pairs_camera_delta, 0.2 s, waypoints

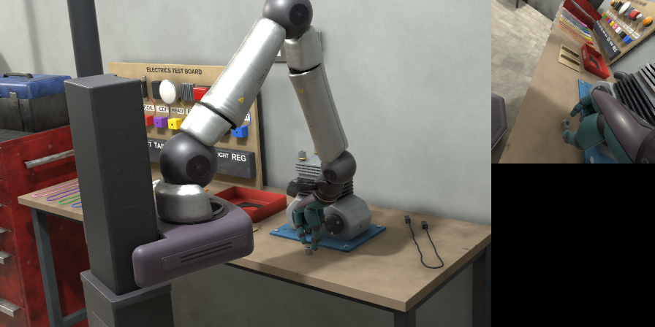R 150 185 1645, 7 96 26, -46 -20 87, 18, tips 15 24 125, 15 70 126, 7 44 74, -10 40 66, -21 39 60. Base. Camera 1451, -7 -96 -26

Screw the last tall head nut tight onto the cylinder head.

position x=+1 y=+15 z=+5 rotation rx=+0.0 ry=+0.7 rz=+0.1 grip=-10 thumb thumb_x=+0 thumb_y=+7 thumb_z=+0 index index_x=+0 index_y=-7 index_z=+0 middle middle_x=+0 middle_y=+0 middle_z=+0 ring ring_x=+0 ring_y=+0 ring_z=-1 little little_x=+0 little_y=+0 little_z=-1 | base forward=+0 left=+0 turn_left=+0.0
